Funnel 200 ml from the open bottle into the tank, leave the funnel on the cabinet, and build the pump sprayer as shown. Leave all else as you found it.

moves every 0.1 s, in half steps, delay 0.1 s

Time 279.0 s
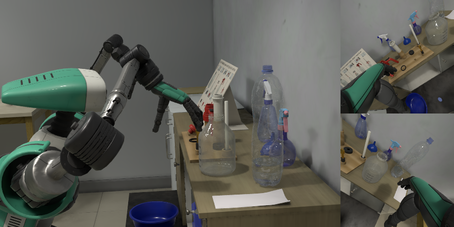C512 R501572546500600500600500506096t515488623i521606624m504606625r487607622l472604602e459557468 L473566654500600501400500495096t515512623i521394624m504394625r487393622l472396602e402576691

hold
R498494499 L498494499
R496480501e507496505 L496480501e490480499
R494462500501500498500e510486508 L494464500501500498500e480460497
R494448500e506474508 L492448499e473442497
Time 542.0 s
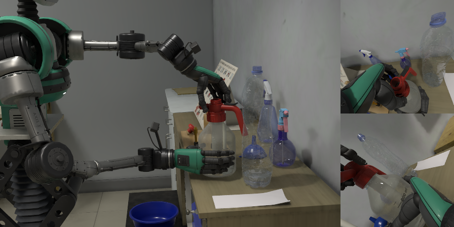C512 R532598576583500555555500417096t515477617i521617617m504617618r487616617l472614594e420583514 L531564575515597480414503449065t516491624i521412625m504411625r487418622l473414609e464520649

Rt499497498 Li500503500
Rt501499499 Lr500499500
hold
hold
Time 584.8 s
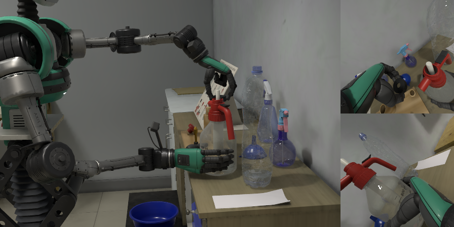C512 R532598578584500555555499416096t515485621i521608622m505608623r487606622l473604602e421584516 L537560603500600500400500497036t515479624i524428625m507429625r490457556l478459551e459516671

L495456464502460500500
L493460464500460500500
L493464466500462500500
L493468466500462500500
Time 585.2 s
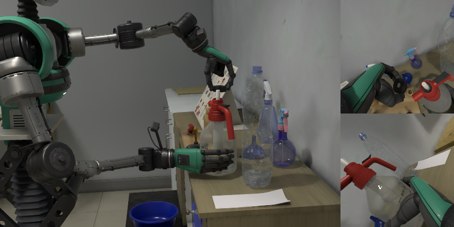C512 R532598578584500555555499416096t515485621i521608622m505608623r487606622l473604602e421584516 L537551595499600500405499468036t515479624i524428625m507429625r490457556l478459551e463512659

L493474464502462500500
L491482464502460500500t502490498
L491488464500460500500e496480426
L491494462500460500500e491478422
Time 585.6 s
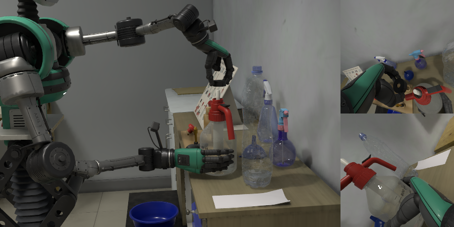C512 R532598578584500555555499416096t515485621i521608622m505608623r487606622l473604602e421584516 L535546589500600500416500446036t515479624i524428625m507429625r490457556l478459551e464508645

L491498462500462500500e487480418
L491502464500464500500
Rm499498500r499494502 L493500470500470500500
L495502482500482500500
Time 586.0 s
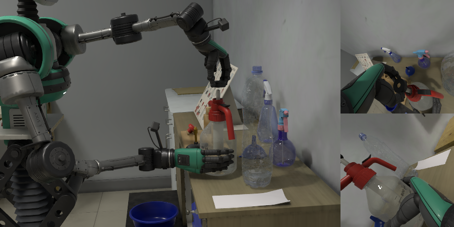C512 R532598578584500555555499416096t515485621i521608622m505608623r487606622l473604602e421583516 L534546580500600500436500423036t516479624i524428625m507430625r490457556l478459551e462505628

hold
Lt500489498
hold
hold
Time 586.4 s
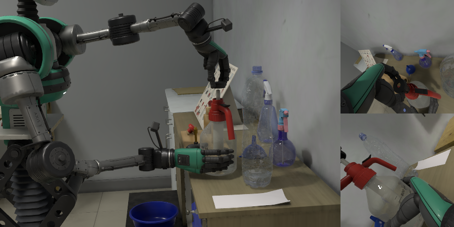C512 R532598578584500555555499416096t516485621i521608622m504608623r487606622l472604602e421583516 L533546579500600500440500420036t516479624i524428625m507430625r490457556l478459551e461505622

hold
L498508498502500500500
L496518496
L496524496
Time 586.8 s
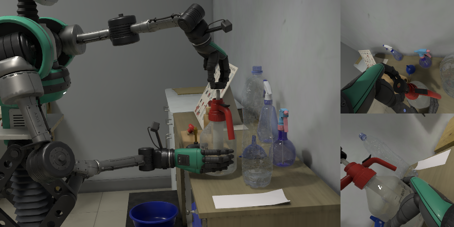C512 R532598578584500555555499416096t516485621i521608622m504608623r487606622l472604602e421583516 L533547579500600501440500420036t515479624i524428625m507429625r490457556l478459551e461506622

L498522498
L500520502
L500518502
L498518502
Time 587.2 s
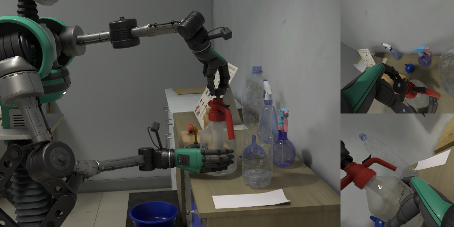C512 R532598578584500555555499416096t516485621i521608622m504608623r487606622l472604602e421583516 L533552578500600501440500420036t515479624i524428625m507429625r490457556l478459551e461508622

L498518502
L498518502
L500518502
L500512500
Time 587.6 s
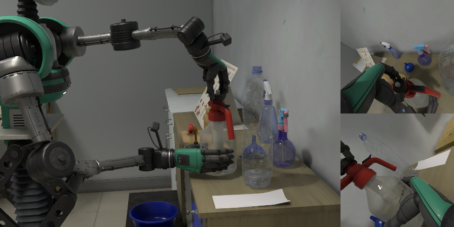C512 R532598578584500555555499416096t516485621i521608622m504608623r487606622l472604602e421583516 L533556579500600501440500420036t515479624i524428625m507429625r490457556l478459551e462510623

Lt500490499m500505498
hold
Rt497510502r501494501
hold
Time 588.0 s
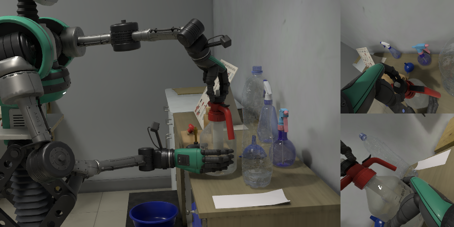C512 R532598578584500555555499416096t515485621i521608622m504608623r487606622l472604602e421583516 L533557579500600501440501420036t515480625i524429625m507430625r490457556l478459551e462511623

Lt500490498i500505499m500503499
L500502500500502500500t500491498i500504499
L498502500500512500500t500492498
L498502500500526500500t500491498
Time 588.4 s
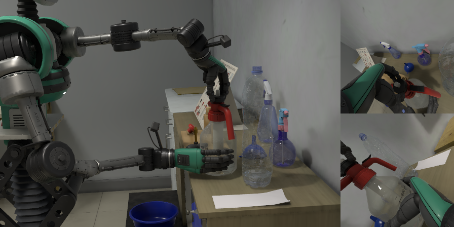C512 R532598578584500555555499416096t515485621i521608622m504608623r487606622l472604602e421583516 L533557579500600501439501421036t515480624i524428625m507430625r490457556l478459551e462511624

L498502500500544502500t501488498i499506499m500505499e512492558
L500502500500558502500t501485497i499508498m499506498
L500502500500566500500t501484497m499507498
L498502500498568500500
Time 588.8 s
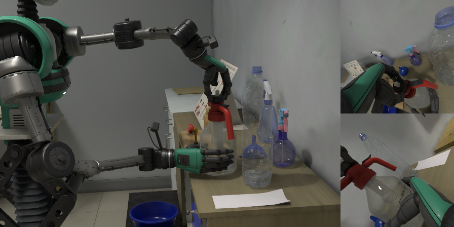C512 R532598578584500555555499416096t515485621i521608622m504608623r487606622l472604602e421583516 L533557579500600501416501445035t515479624i524429625m506430624r490457556l478459551e464510634

L498500500498568500500i499508499
L500500500500568500500i499509499e500500564
Rt499510502m501498501 L500500500500568500500
L498500500498568500500t501486497
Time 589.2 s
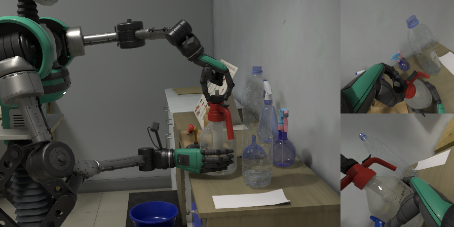C512 R532598578584500555555499416096t515485621i521608622m504608623r487606622l472604602e421583516 L533557579501600502400501491035t515479624i524428625m506430625r490457556l478459551e464510649

L500500500498568500500t500487497i499508498m500506498
L500500502500568500500t500488498
L500500500500566500500t500489498i499507498
Rt499509501i500494502r500495501 L500500500498566500500i499507499m501505499e497514520
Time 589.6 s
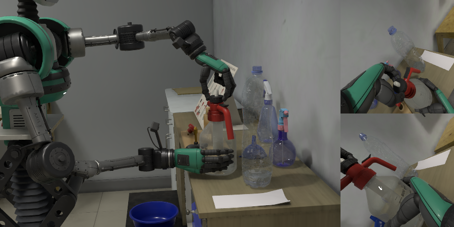C512 R532598578584500555555499416096t515484621i521608622m505608624r488606622l473604602e421584516 L533557579501600501408500538035t515479624i524428625m506430625r490457556l478459551e463513659

Rm499498500 L500500502498568500500t500488498
Rt500508501 L502498502498568500500t500487498i499508499m500506499
Rt500509502i500493502 L502500500500568500500
Rt500510502 L500500500500568500500t500489498m500506498
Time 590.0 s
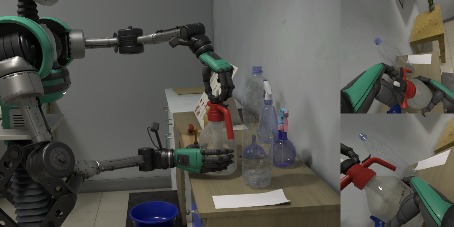C512 R532598578584500555555499416096t515484620i521608622m504607624r488606622l473604602e421583516 L533557579501600500436500577035t515478624i523428625m506429625r490457556l478459551e462517661

L500500500500568500500t500491498i500507498
Rt500511502 L500500500500566500500t500492499i500506499m500505499
Rl499498501 L500498500500564498500t501493499m500504499
Rr499495501 L500498500500560498500t501492499
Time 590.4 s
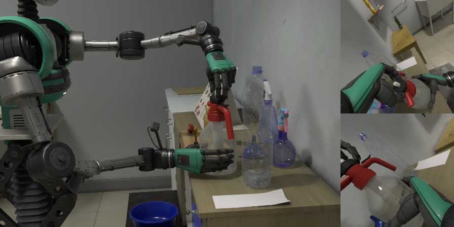C512 R532598578584500555555498416096t515484621i521608622m504607624r488606622l473604602e421583516 L533557579501600500473500596035t514479624i524428625m507429625r490457556l478459551e464520654

Ri499493502 L500500500500550500500
Rt501511502m500498500 L500500500500536500500i499505499
L500498500502520498500t500493499e497478464
hold
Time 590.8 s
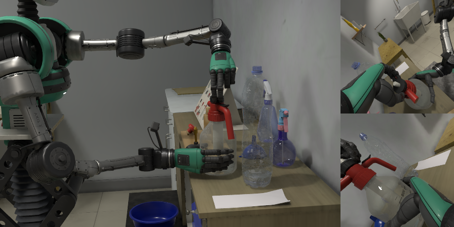C512 R532598578584500555555498416096t515484621i521608622m504607623r487606622l472604603e421583516 L533557579500600499511501599036t515479624i524428625m506429625r490457556l478459551e465518639

Lm500503498
hold
L500500502
Lt501492499i500506499m500505499
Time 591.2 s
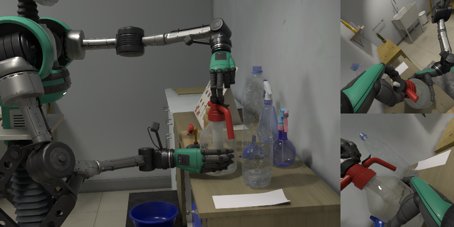C512 R532598578584500555555498416096t515484621i521608622m504607623r487606622l472604603e421583516 L533557579501600500512500599036t514479624i523428625m506429625r490457556l478459551e464516638

Lt501493499i500505499m500504499
Lt500498500i500502500m500501500
Lt500501500i500499500m500499500
Rt500511502 Lt500502500i500498500m500498500
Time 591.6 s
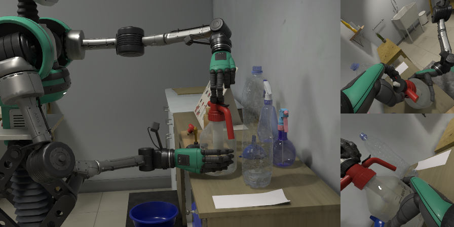C512 R532598578584500555555498416096t515484621i521608622m504607623r487606622l472604603e421583516 L533557579501600500512500599037t515480625i524427626m506428625r490457556l478459551e464516638

Lt500502500i500498500m500498500
Lt500503500i499498500m500498500
Lt500506500i499495500m500495500r500501501l500501501
Lt500507500i500492500m500492500r500502504l500501504
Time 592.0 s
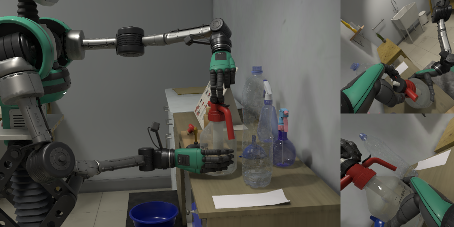C512 R532598578584500555555498416096t515484621i521608622m504607623r487606622l472604603e421583516 L533557579501600500512500599042t514482625i523424626m506425625r490457556l478459551e464516638

Li500494500m500492500r500501503l500501503
Lt501502500i501498500m500496500r500501507l501501506
L500498500498498500500m500499500r500501505
L500498500498486500500i500501500m500501500r500501505l501501504
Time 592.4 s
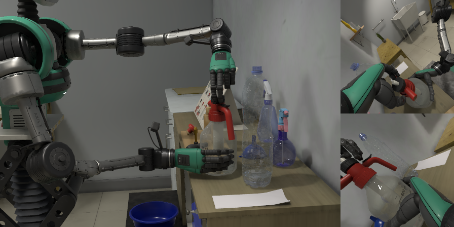C512 R532598578584500555555499416096t516485621i521608622m504607623r487606622l472604603e421583516 L533557579501600500512500599055t515488625i524418626m506417625r490459562l478460556e465516638

Rt497510502r501495502l500499500 L498498500500470500500
L498498502500452502500r500500502l500500501
L498496502498436502500l500500501
L498496502498420500500
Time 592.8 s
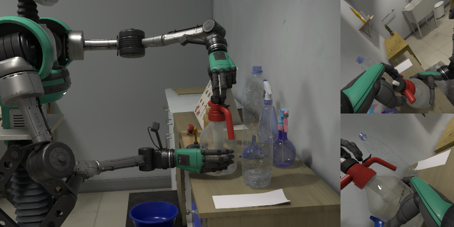C512 R532598578584500555555499416096t516484621i521608622m504607623r487606622l472604603e421583516 L533557579501600500486500599054t515488625i523419626m506418625r490460566l479461559e464518648

L496498500500410500500
L496498498500404502500e491460544
L496498496498404502500e495466518
L498498498498400502500e502480490
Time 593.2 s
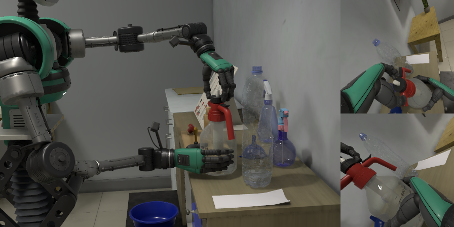C512 R532598578584500555555499416096t516485621i521608622m504607623r487606622l472604603e421584516 L533557579501600501429500571054t515488625i523419626m506418625r490460566l479461560e462515661

L498500498500396502500
L500500498500392500500
L500498498502390500500
L500500498502392500500e505484404
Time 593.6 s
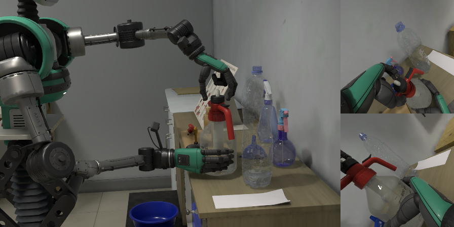C512 R532598578584500555555499416096t516485621i521608622m504607623r487606622l472604603e421583516 L533557579501600500400501504054t515488625i523419626m506418625r490460566l479461560e463511656

Rt496511502i501493503l500499501 L500500498502396502500
L500498500502408502500
L498500500502420502500
L496500500502438502500
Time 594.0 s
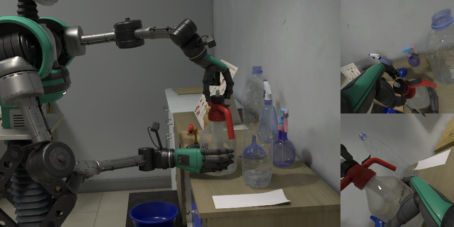C512 R532598578584500555555499416096t514485621i521609622m504608623r487607622l472604602e421583516 L533556579500600500420501440054t515488625i523419626m506418625r490460566l479461560e464509637

Rt499509502i500493502 L496502500502456502500t500499500i500501500m500501500
Rr500495501 L498500500500476500500t500493500i500507500m500507500
Rt499508502m500499501 L498500500500490500500t500489500i500512500m500512500
Ri500494502 Lt500492499i500504499m500504499r500500499l500500499
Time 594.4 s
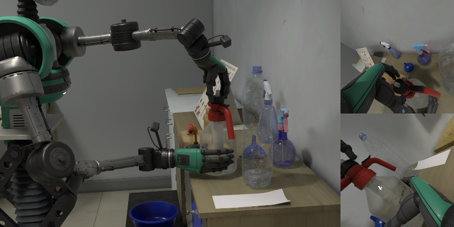C512 R532598578584500555555499416096t514484621i521609622m504608623r487607622l472604602e421583516 L533556579500600501440500420048t515484625i523422626m506422625r490460566l479461560e462510624

Rt499508501 Lt500501500i500501500m500501500r499500500l501500500
Rt500507501 Lt500502500i500501500m500503500
Rt500506501i499495502m500499500r500496501 Lt501486497i499510498m500509498r500500499l500500499
Lt502469491i499517496m499516495r500500497l500500497
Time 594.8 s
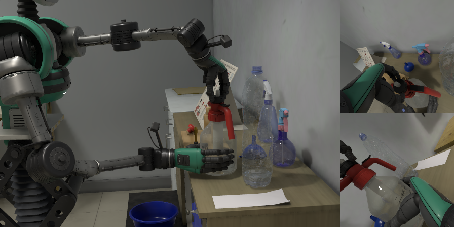C512 R532598578584500555555499416096t515485621i521609622m504608624r487607622l472604602e421583516 L533557579500600501440500420040t515482624i524426626m506427625r490460566l479461559e462510623

Rt499507501i500494502m500498500 Lt504460485i498521494m499518493
Lt503465488i498518495m499515494r500500497l501499497
Lt503468490m500515495r500500497l501499497
Rt499508502i500493502r500495501 L500498500500510500500t502472492i498516497m500513496
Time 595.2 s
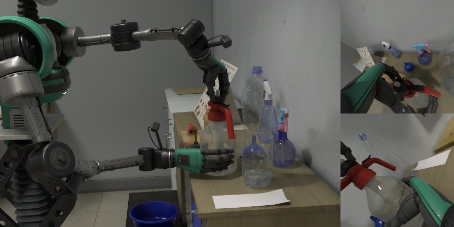C512 R532598578584500555555499416096t515485620i521609622m504608624r487607622l472604602e421583516 L533557579500600501440500420033t515478624i524428625m506430624r490460562l479460556e462510623

Rt499510502i499492502l500498501 L500498500500522500500t502477493i498513497m500510497r500500497l500500498
Rm500498500 L500498502500540500500t501481495i499511498m500508498r500499497l500500498e514490551
Rt500511502 L500500502500554500500t501486497i499508498m500506498
Rm500497500l500499500 L498500502500562500500t500489498i499507499m500504499r500499497l500499498
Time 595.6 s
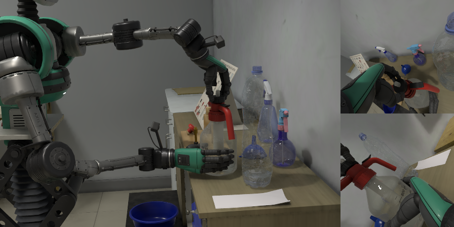C512 R532598578584500555555499416096t515485621i521609622m504608623r487607622l473604603e421583516 L533557579500600501425501434034t516478624i524428625m506430625r490459559l479460553e463510629

L498500500500566500500t500491499i499506499m500503499r500499498
L498500500500568500500m500504499e504496572
Rl500501500 L498500500498568500500t500488498i499507499r500499499l500499499
L498500500498568500500t500487497i499508498m500505498r500499499
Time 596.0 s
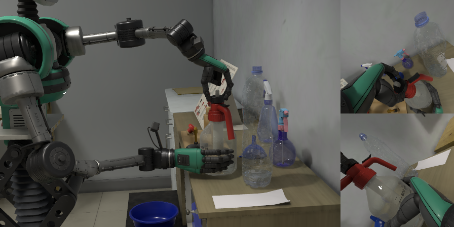C512 R532598578584500555555499416096t515485621i521609622m504608623r487607622l473603602e421583516 L533557579500600502403501475035t516479625i524428626m506430625r490458557l478459552e464509644

L500500500498568500500
Rl500497502 L500500500500568500500r500499499
L500498502500568500500t500487497i499509498m500506498e495510542
L500498500498568500500t500483497i499511498m500508498
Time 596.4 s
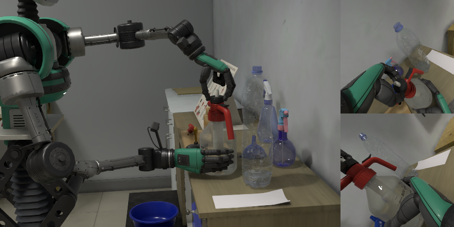C512 R532598578584500555555499416096t515485621i521609622m504608623r487607622l472605602e421584516 L533557579501600502403500523035t516478624i524428625m506429625r490457556l478458551e463511656

L500498500498568500500t500482496i499512498
L500498502498568500500
L502498502498568500500t500484496i498511497
L502498500498568498500t500486497i498510498m500507498
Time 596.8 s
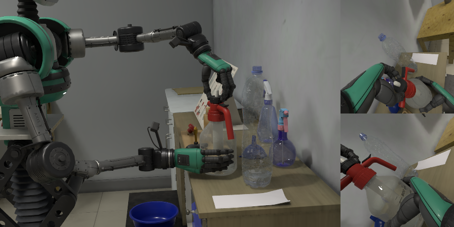C512 R532598578584500555555498416096t515485621i521609622m504608623r487607622l472604602e421583516 L533557579501600501425500566034t515478624i524428626m506429625r490457556l478458551e462515661

L500498498498568498500t500488498i498509498
L500498500500568500500i499509498
L500498500500568500500t500489498m501506498
L500498500500566500500
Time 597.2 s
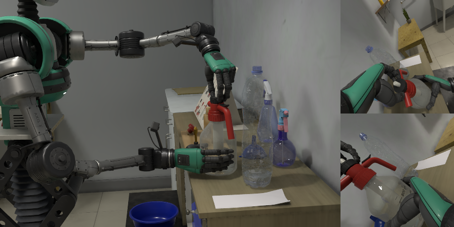C512 R532598578584500555555498416096t515485621i521609622m504608623r487607622l472604602e421583516 L533557579501600500464500593035t515478624i524428626m506429625r490457556l478458551e463519657

L500498500500562500500t500489498i499508498
L500498500500552500500
L500498498500540498500e498474436
L498498500500524498500
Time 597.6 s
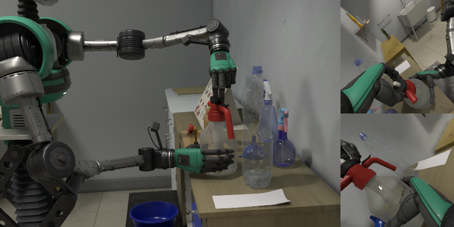C512 R532598578584500555555498416096t515485621i521609622m504608623r487607622l472604602e421583516 L533557579500600499504501600035t515479624i524428625m507429625r490457556l478458551e465519643

hold
L500498502500502500500
hold
hold
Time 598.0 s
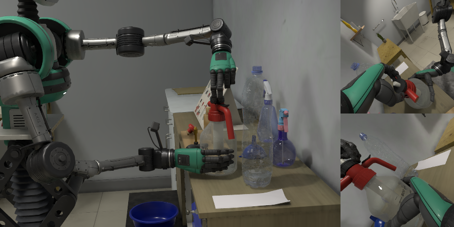C512 R532598578584500555555498416096t514485621i521609622m504608623r487607622l473604602e421583516 L533557579501600499512501599035t515479624i524428625m507429625r490457556l478458551e464516638

Rt502510502m500497501r499494502l499497502 Lt501489498
Lt500495499i500503499m500503499
Lt500501500i500499500m500499500
Li500499500
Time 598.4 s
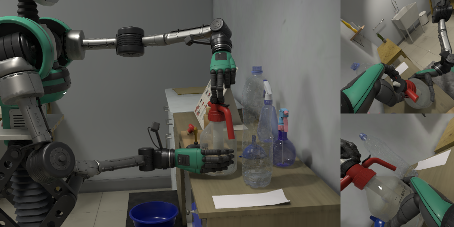C512 R532598578584500555555498416096t515485621i521609622m504608624r487607622l472604602e421583516 L533557579501600500512500599036t515479624i524427625m507429626r490457556l478458551e464516638

Lt500502500i500499500m500498500
Lt500502500i500498500m500498500
Lt500504500i500497500m500496500
Lt500508500i499492500m500491499r500502504l500502504
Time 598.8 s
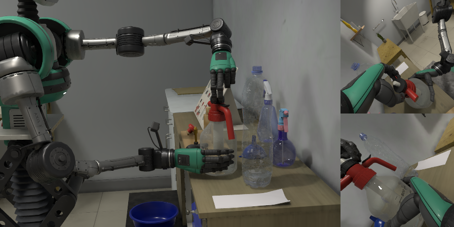C512 R532598578584500555555498416096t515485621i521609622m504608624r487607622l472604602e421583516 L533557579501600499511500599040t515481624i524425625m507426626r490457556l478458551e464516638

Lm500491499r500501503l500501503
Lt500504500i500496500m500494500r500502507l501502506
Lm500499500r500501504
L498498500500490500500i500501500m500502500l500500503
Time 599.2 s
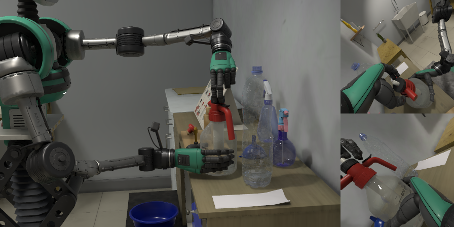C512 R532598578584500555555499416096t516485621i521609622m504608624r487607622l472604603e421583516 L533557579501600499512500599056t515488624i524418625m507417625r490459561l478460555e464516638

L498498500500476500500r500500502l500500502
Rt499510502i500491503r500494501l500498501 L500500502500458500500r500500502l500500502
L498498502500442500500
L496498502498424502500r500500502e493492586
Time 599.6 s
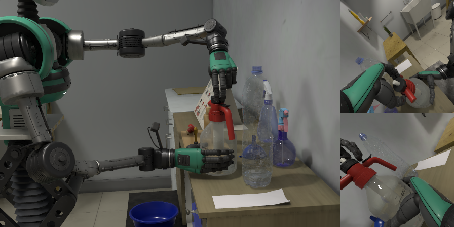C512 R532598578584500555555499416096t516485621i521609622m504608624r487606622l472604603e421583516 L533557579501600500490500599054t515488624i524418625m507419625r490460564l478461558e465518646

L496498500498412502500r500500502
Rt498510501r500495501l500499501 L496500500498406502500
L496500498498404500500
Rt498509501i500492502m500498500 L498500498500400500500e500482498
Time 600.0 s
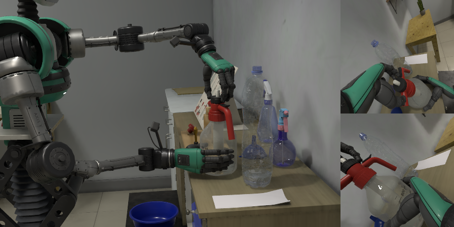C512 R532598578584500555555499416096t516485621i521609622m504608624r487606622l472604603e421583516 L533557579501600501433500575054t515488624i523419625m507419625r490460566l478461559e463514661

L498498498500396502500
Rt498510502i500491503 L498500496500394502500
L500498498500392500500
L500500498502392500500e505482412
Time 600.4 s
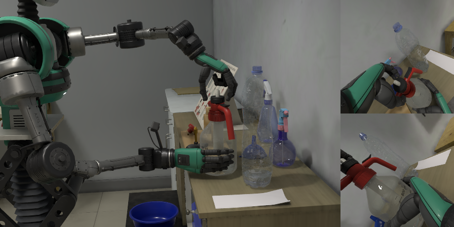C512 R532598578584500555555499416096t515485621i521609622m504608623r487607622l472604602e421584516 L533557579500600500401500511054t515488624i523419625m507419625r490460566l478461559e463510657

L500498498502394500500
L500498498502402502500
L498500498502416502500
L498500498502434502500
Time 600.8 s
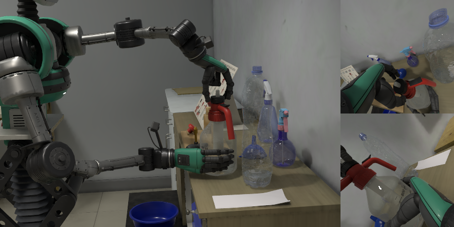C512 R532598578584500555555499416096t515485621i521609622m504608623r487607622l472604602e421583516 L533557579501600500418501443054t515488624i523419625m507419625r490460566l478461559e464509638

L496502500502450502500
L496500500500468502500t500495500i500505500m500505500
L498500500t500489500i500511500m500510500
L498500500500496500500t501495500i500502500m500502500
